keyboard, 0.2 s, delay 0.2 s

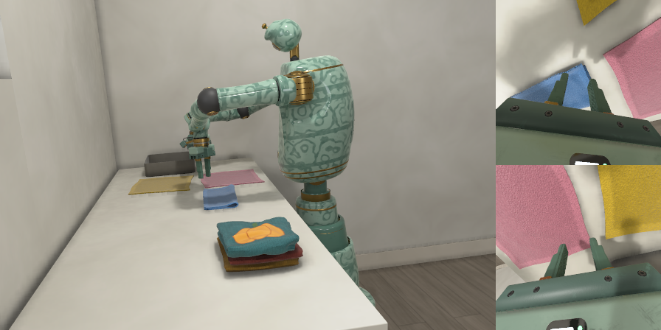R -241 404 1973, 11 99 2, -99 11 2, 40. L -206 407 1708, 3 100 -8, 58 5 81, 36. Base. Camera 1282, -1 22 98, 100 6 0

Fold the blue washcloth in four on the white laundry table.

R> d1 f1 w7 q2 L> d9 f2 w1 k1 q8 j2 z3
